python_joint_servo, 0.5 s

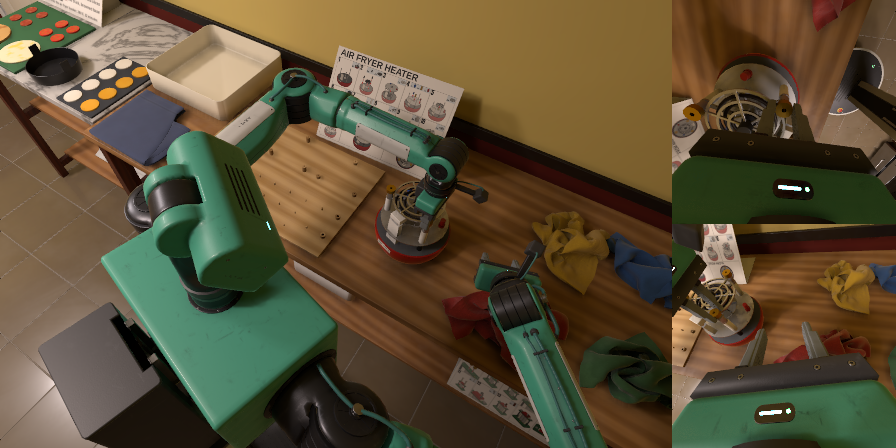R joints 69 69 -68 132 54 -51 39, 568 -217 1101, 69 42 -59, 52 -85 0, 52. L joints 94 15 -92 91 94 -89 -3, 574 -23 1049, 0 0 -100, -98 -20 0, 24. Torso joints 677. Base. Camera -10 -323 1887, 40 43 -81, 74 -67 1
right.servo_j([1.197, 1.196, -1.182, 2.297, 0.947, -0.892, 0.689])
right.gripper.move(0.052)
left.servo_j([1.646, 0.262, -1.608, 1.592, 1.640, -1.545, -0.046])
left.gripper.move(0.024)
torso.move(0.677)
base.move(0.000, 0.000, 0.000)

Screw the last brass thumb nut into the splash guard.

right.servo_j([1.198, 1.196, -1.182, 2.298, 0.948, -0.893, 0.689])
left.servo_j([1.636, 0.262, -1.597, 1.592, 1.634, -1.555, -0.626])
left.gripper.move(0.001)
